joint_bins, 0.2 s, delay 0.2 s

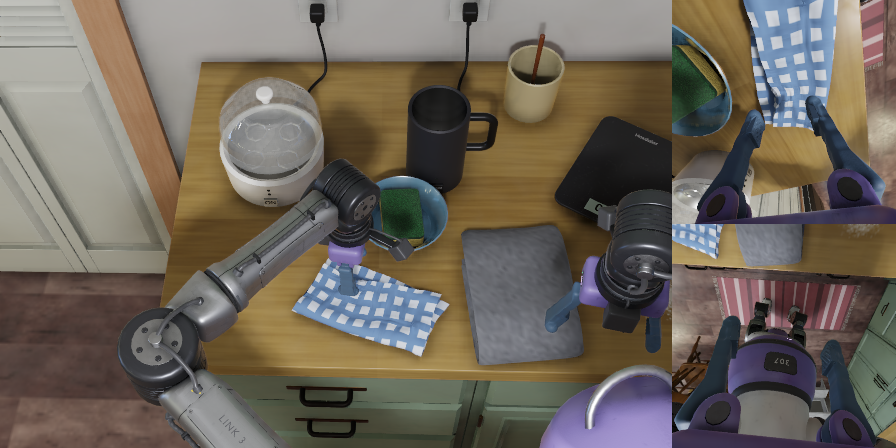R joints 117 5 -82 88 -63 100 -92, 374 46 302, 0 0 -100, 0 -100 0, 100. L joints 93 62 -95 94 91 -88 -54, 504 388 83, 0 0 -100, -100 -6 0, 53. Torso joints 270. Camera -104 201 1228, 50 17 -85, 24 -97 -5

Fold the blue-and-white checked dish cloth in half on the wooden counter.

128 128 128 128 128 128 128 255 129 127 130 131 130 124 160 154 128
